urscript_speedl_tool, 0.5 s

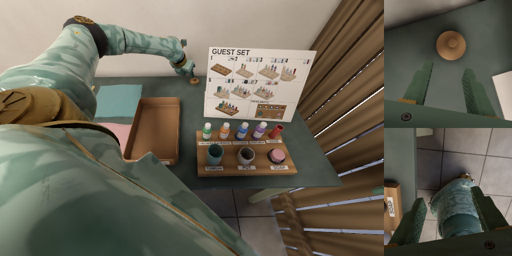R 447 342 33, -1 100 -2, 34 -1 -94, 59. L -20 442 670, 28 85 45, 85 -1 -53, 40. Base. Head 42 55. Camera 1351, 0 82 58, 100 0 0

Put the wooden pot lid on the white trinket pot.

speedl(in_tool([0.000, 0.000, 0.000, 0.00, 0.00, 0.00]), a=5) # right
rq_move(117) # right
speedl(in_tool([0.025, 0.009, 0.048, 0.00, 0.00, 0.00]), a=5) # left
rq_move(163) # left
set_base([0.000, 0.000, 0.000])
set_head([0.00, 0.00])
